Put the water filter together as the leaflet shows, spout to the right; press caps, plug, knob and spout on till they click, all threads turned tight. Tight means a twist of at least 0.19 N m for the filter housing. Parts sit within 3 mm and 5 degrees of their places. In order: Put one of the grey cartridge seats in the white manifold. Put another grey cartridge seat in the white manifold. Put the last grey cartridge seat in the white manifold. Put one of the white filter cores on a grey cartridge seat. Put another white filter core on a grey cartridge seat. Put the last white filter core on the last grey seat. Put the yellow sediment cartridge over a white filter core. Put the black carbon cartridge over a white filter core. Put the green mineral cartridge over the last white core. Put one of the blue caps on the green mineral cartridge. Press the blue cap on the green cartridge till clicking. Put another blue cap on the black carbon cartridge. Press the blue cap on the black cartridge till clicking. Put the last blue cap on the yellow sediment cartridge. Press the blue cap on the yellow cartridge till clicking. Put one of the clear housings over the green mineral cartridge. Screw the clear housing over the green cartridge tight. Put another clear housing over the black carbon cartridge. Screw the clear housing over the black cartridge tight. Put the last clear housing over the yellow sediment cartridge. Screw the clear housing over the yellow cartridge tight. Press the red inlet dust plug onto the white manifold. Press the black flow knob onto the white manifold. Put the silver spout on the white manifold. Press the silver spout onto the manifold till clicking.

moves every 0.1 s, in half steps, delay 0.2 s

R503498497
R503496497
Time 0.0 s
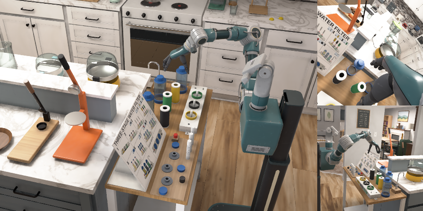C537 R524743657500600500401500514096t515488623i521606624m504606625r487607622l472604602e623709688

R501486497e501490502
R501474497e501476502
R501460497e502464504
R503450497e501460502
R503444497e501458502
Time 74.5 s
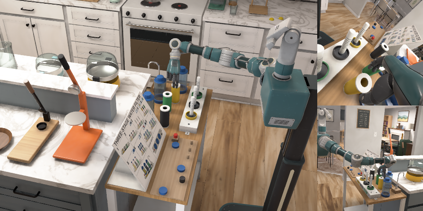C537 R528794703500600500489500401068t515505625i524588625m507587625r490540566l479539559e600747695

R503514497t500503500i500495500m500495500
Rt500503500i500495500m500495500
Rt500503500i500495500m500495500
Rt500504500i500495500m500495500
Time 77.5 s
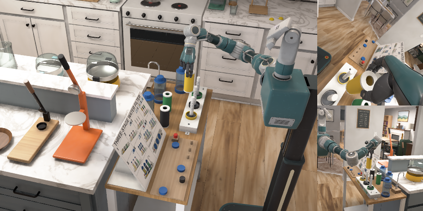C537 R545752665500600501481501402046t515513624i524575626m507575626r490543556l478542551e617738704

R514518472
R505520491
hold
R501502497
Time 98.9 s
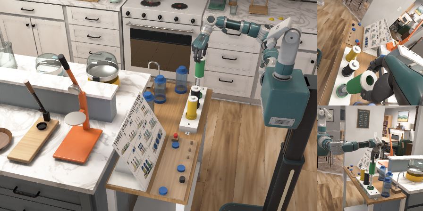C537 R562752704500600500443500418046t515514625i524575625m506575625r490542556l478541551e651715707

R497508499
R497514499
R501520497
R502528495
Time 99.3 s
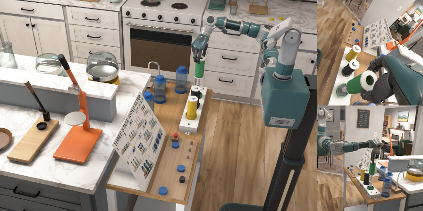C537 R561754704500600500442500418046t515514625i524575625m506575625r490542556l478541551e650715707

R503540497
R503554497
R503568497501500502500
R503574497
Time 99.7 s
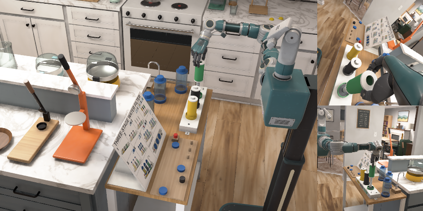C537 R561761704500600500442500418046t515514625i524575625m506575625r490542556l478541551e651715707

R503572497
R502560495503500501500
R502548495
R503532497
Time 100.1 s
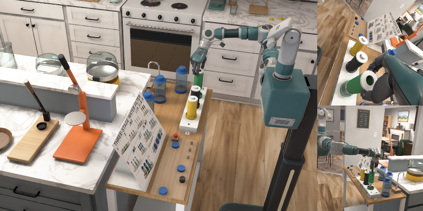C537 R561776704499600500442500418046t515514625i524575625m506575625r490542556l478541551e651715707

R503524497
R501510497
R501502497
hold
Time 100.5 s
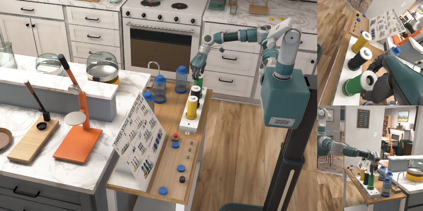C537 R561783704499600501442500418046t515514625i524575625m506575625r490542556l478541551e650716707

hold
hold
R503500497
R503502497
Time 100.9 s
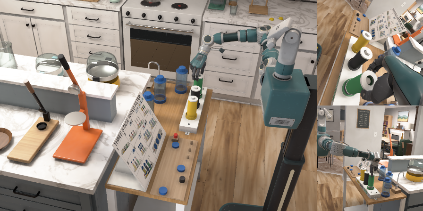C537 R561783704499600501442500418046t515514625i524575625m506575625r490542556l478541551e650716707

R503504497
R501504497501502502500
R501504497501512502500t500523496r500501500
R501502497500526500500
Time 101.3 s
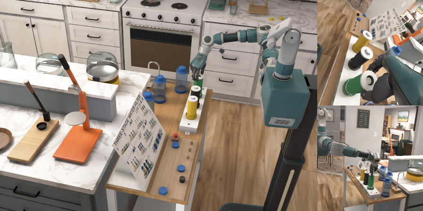C537 R561784704499600501442500418046t515514625i524575625m506575625r490542556l478541551e650716707

R503498497500536500500
R503500497500540500500
R504500498500540500500
R501500497501538502500
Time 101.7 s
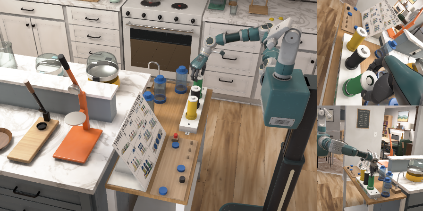C537 R561785704499600501428500430046t514514624i524575625m506575625r490543556l478541551e652713706

R501500497501530502500
R501502497500522500500
R501504497t503523496m499487496
R501508497
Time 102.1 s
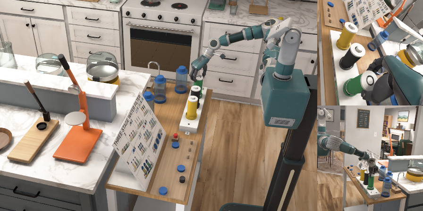C537 R561785704499600502414500449046t514514624i524575625m507575625r490543556l478541551e655707705

R501508497
R501508497
hold
hold
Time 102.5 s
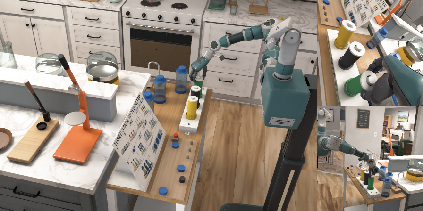C537 R561787704499600501412500452046t515514625i523575625m506575625r490543556l478541551e655707705

hold
R501498497t500518497i500492499m500491497
Rt500506500i500497500m500497500
Rt500499500i500501500m500501500
R503496497t500499500m500501500
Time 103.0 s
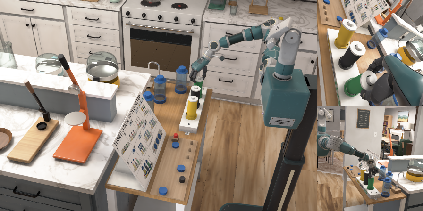C537 R561788704499600501412500452046t515514625i524575625m506575625r490543556l478541551e655707705

R503486497t500499500i500502500m500502500
R501472497t500498500i500502500m500502500
R501454497t500495500i500507500m500507500r500499501l500499501
R501444493t500495500i500508500m500508500r500497503l501498503
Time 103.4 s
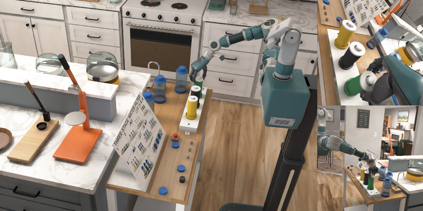C537 R561787704499600501412500452051t515511625i524577625m506577625r490543556l478541551e655707705

R494442472t500497500r500498506l501498505
R484448444500498500500
R471462414500496500500t500501500m501501500r500500503
R465474395500494500500r500500502l500500502
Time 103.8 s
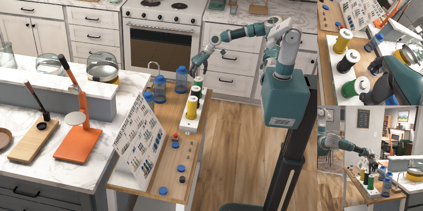C537 R560776701499600502412500452063t515507625i524585625m506585625r490540560l479539555e657703704

R463488385500492500500r500500502
R461494382498492501500r500500502l500500502
R461496382498492501500r500500502
R461498382498492501500r500500502l500500502
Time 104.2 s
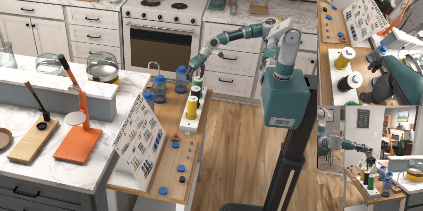C537 R553772681499600502415500448063t515508625i524585625m507585625r490540563l478539558e653706705

R460504384500492500500r500500502e419666498
R460512384500494500500
R460522384500492500500
R464538387500492500500
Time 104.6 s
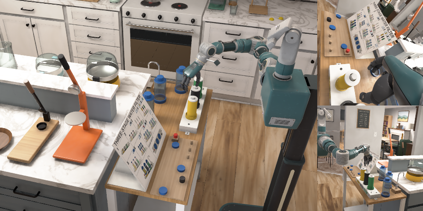C537 R545772658499600501418500443063t515508625i524586625m507585625r490540566l478539560e640733707

R467552394500492500500
R470562402498492501500
R472570405498492501500
R473574407498494501500
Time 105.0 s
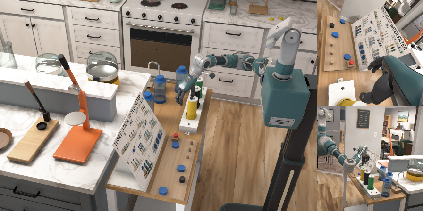C537 R537781637500600501421501439063t515508625i524586625m507585625r490540566l478539560e620754700

R471576408500494500500
R472576410501492502500
R472574410501492502500
R474574411499494503500
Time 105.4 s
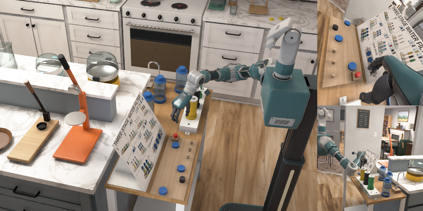C537 R531796619500600500424501435063t515508625i524586625m507585625r490540566l478539560e609767689

R478572425498494501500
R483570442
R491554469501498502500
R499538487
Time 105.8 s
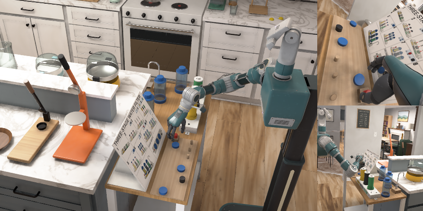C537 R526811603500600500427500431063t515508625i524586625m507585625r490540566l478539560e602778676

R501518497
R504508498
hold
hold
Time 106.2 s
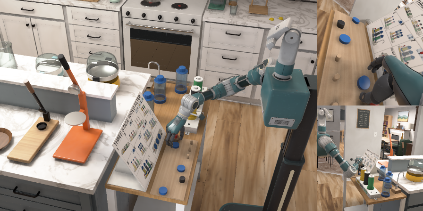C537 R525818600499600500427500431063t515508625i524586625m507585625r490540566l478539560e602781672

R501498497
hold
hold
hold
R499500498
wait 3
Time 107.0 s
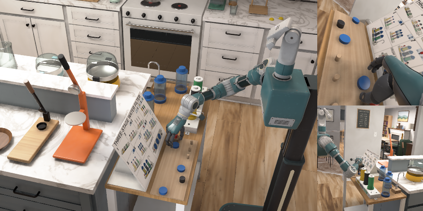C537 R525818600499600500427500431063t515508625i524586625m507585625r490540566l478539560e602781672

R502510499t500504500i500495500m500495500
R502522499
R502528499i500495500m500495500
R501520497t500504500i500495500m500495500
R503510497t500504500i500495500m500495500
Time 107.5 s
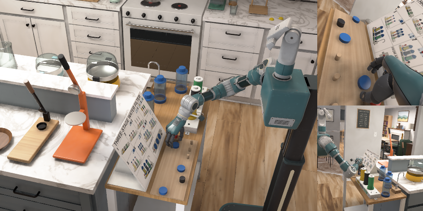C537 R524820600499600500427500431056t515510625i524582625m507582625r490540566l478539560e602782672

Ri500495500m500495500
Rt500504500i500495500m500495500
Rt500504500i500495500m500495500
Rt500504500i500495500m500495500
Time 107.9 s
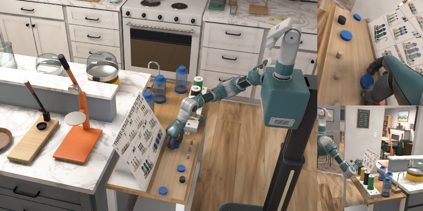C537 R525823600499600500427500431046t515514625i524576625m507576625r490540566l478539560e603782671

Rt500505500i500495500m500495500
Rt500505500i500495500m500495500
Rt499500500i500494500m500500499
Rt500506499i499498499m500498499
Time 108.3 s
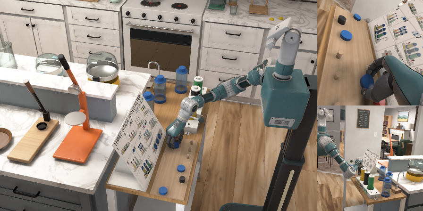C537 R525823600499600500427500431037t515518625i524570626m507570626r490540566l478539560e603782671

Rt501513497i499496498m500495498r500500497l501500498
Rt502518496i499495498m499493498
R501492497t501513498r500500497l501501497
R501480497r500500497l501501497
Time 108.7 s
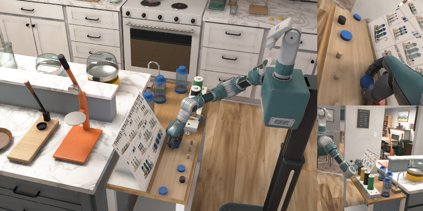C537 R525823600499600500427500431034t515520625i524568625m507569625r490540566l478539559e603782671

R500456500m500493498r500500497
R502430504t501513497r500500497l500500498
R502418525t501514497r500500497l500500498
R504426559i499493499l500500498
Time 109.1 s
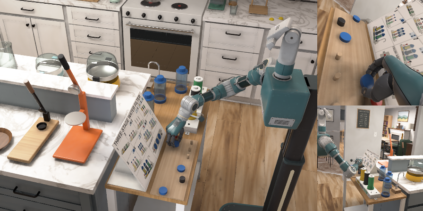C537 R524817600499600500427500431033t515520625i524568625m506569625r490540561l479540555e601780673

R505442592t500515497m500493498r500501497l500501498
R507456606t500516496i499492498m500492497l500501498
R507464611t501517496
R507468611m500491497r500501499l500501499
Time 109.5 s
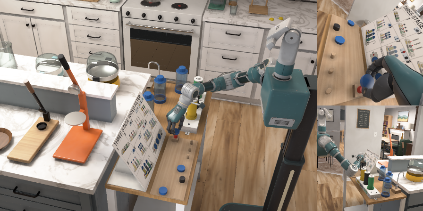C537 R525805611499600500427499431033t516521624i524568626m506569625r490540558l479540553e603774680

R505468611l500501499
R507468611r499501499
R507468611
R507468611
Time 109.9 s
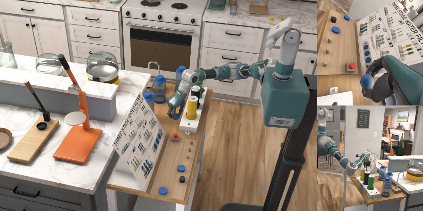C537 R526798634499600500427499431033t515521624i524568625m506569625r490541557l478542551e612765692

R505468611
R507468611
R509468612
R515466609
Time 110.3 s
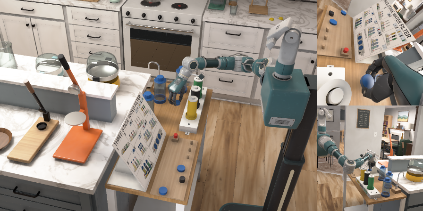C537 R527791656499600500427499431033t515521624i524568625m506569625r490542556l478542551e620756699

R529464605
R545464598
R564462588
R582464573
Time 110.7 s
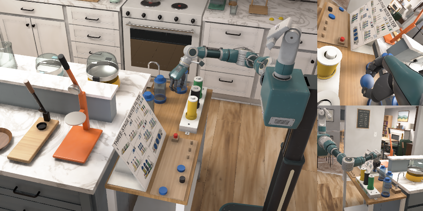C537 R530785679499600500427499431033t515521624i524568625m506569625r490542556l478542551e626748703

R593464562
R595464552501498497500e579332507
R589472544e557332490
R578488538
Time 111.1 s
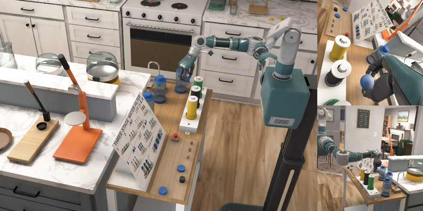C537 R545778695499600500427499431033t515521624i524568625m506569625r490542556l478542551e642730708

R558506527500502500500
R531520515
R511522504
R501514497
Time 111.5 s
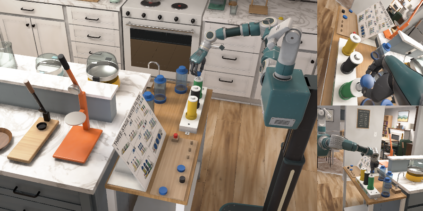C537 R560775703499600500428500431033t515521624i524568625m506569625r490542556l478542551e652704705

hold
hold
hold
hold
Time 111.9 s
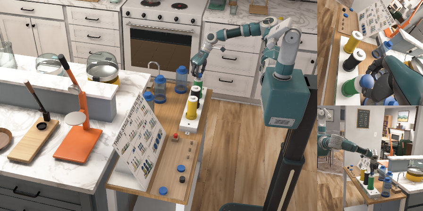C537 R561778704500600500427500431033t515521624i524568625m506569625r490542556l478542551e652704705

R501502497
R502506499
R504508498
R503506497
R503504497
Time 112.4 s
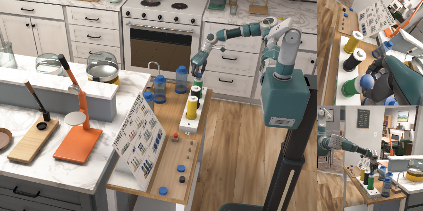C537 R561779704500600500427500431033t515521624i524568625m506569625r490542556l478542551e652705705

R501504497
R501506497
R501506497
R501506497
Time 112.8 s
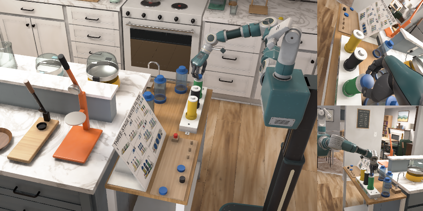C537 R562780704500600500427500431033t515521624i524568625m506569625r490542556l478542551e652705705

hold
hold
hold
R503500497t500510499i499495499m500495499r500501500
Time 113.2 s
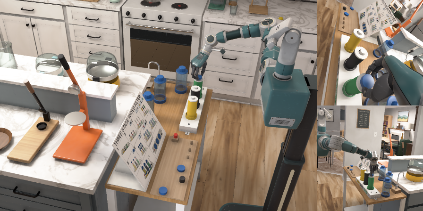C537 R561781704500600500427500431033t515521624i524568625m506569625r490542556l478542551e651706705

Rt500501500i500499500m500499500r500500499
Rt500499500i500501500m500501500r500499500
R501496497t500499500i500502500m500502500r500499500
R501492497t500499500i500503500m500502500
R501486497t500498500i500503500m500503500r500501500
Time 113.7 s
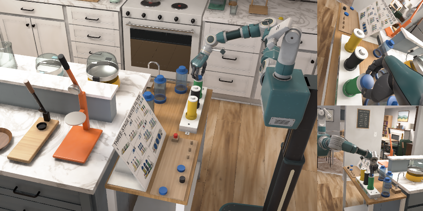C537 R561782704500600500427500431036t515518625i524569625m506570625r490541556l478542551e651706705

R500482496t500495500i500507500m500506500r500500503l500499501
R497480493t500497500m500506500l501498505
R484486483t500499500r500499507l500499504
R473492477t500501500l501498504
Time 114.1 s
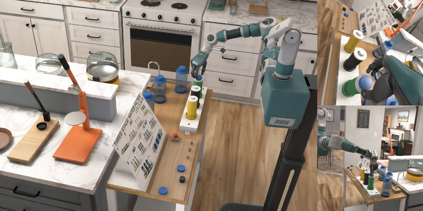C537 R561779704500600500427500431045t515515625i524575625m506575625r490541558l478541552e652705705

R469500474r500500503l501498503
R475504478r500500502l501499503
R487508486r500500502
R497510493r500500502
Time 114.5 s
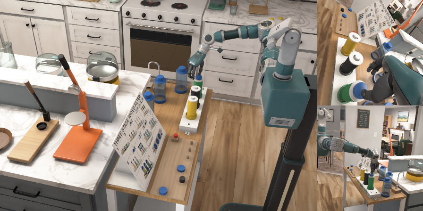C537 R556778700500600500428500431047t515515625i524577625m506578625r490541563l479539557e649709706

R503514497r500500502l500500501
R503518497l500500501
R501522497
R501524497
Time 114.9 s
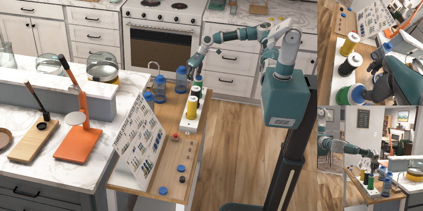C537 R555779699500600501427500431047t515515624i524577625m506578625r490540566l479539559e648712707

Rt501501500
R502520499
R501508497
R501498497
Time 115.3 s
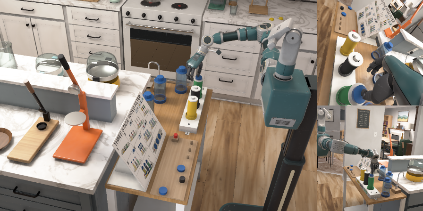C537 R555780699500600502427502431047t514516624i524577625m506578625r490540566l479539559e648713707

R500496496t501500501
hold
R502498495
hold
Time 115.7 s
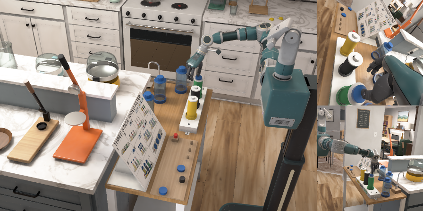C537 R555779699500600501427501431047t515516625i524577625m506578625r490540566l479539559e648712707

hold
hold
R501486497t500495500i500505500m500505500
R500472491t500494500
R495466463498498501500t500495500
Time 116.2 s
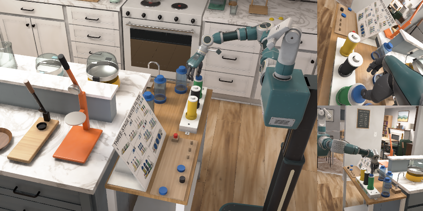C537 R555779699500600501428500431047t515516625i524577625m506578625r490540566l479539559e648712707

R491474430t500499500e496494500
R485488402500496500500
R483498385500496500500
R481504377500494500500
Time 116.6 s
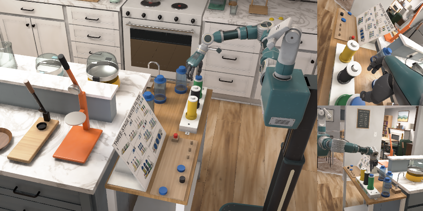C537 R553774690500600500428500430056t515511625i524582625m506583625r490540566l479539559e648711707

R481504377
R480504378498496501500
R478502379499496503500
R479504376501494502500
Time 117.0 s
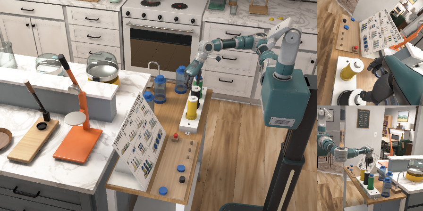C537 R550775666500600500431500428056t515511625i524582625m506583625r490540566l479539559e644728708

R481506375
R481510377500496500500
R480516380500496500500
R481526382500494500500
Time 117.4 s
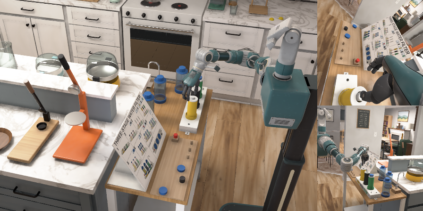C537 R545776642500600500433500426056t515511625i524582625m506583625r490540566l479539559e628750703

R484534383498494501500
R485540386498494501500
R484546389
R482552390500496500500
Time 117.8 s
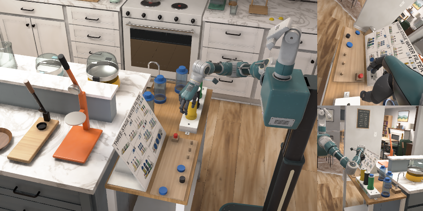C537 R541782619500600500436500423056t515511625i524582625m506583625r490540566l479539559e611763692

R482552390501496502500
R484552389501494502500
R485552391
R485552391498496501500
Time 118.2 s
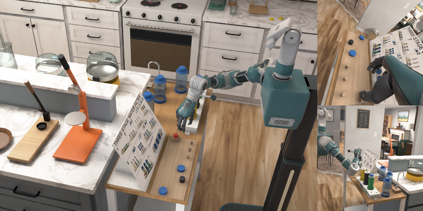C537 R537792598500600501438500422056t515511625i524582625m506583625r490540566l479539559e599773678

R483552392498496501500
R485554391498494501500
R484554393
R487556410501496502500
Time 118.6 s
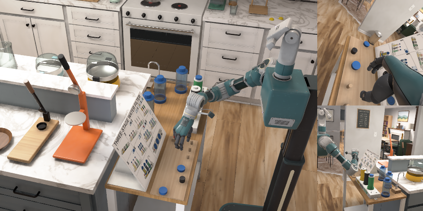C537 R533803576500600500440500420056t515511625i524582625m506583625r490540566l479539559e591781662

R491556430
R496550460
R500538485
R501520497
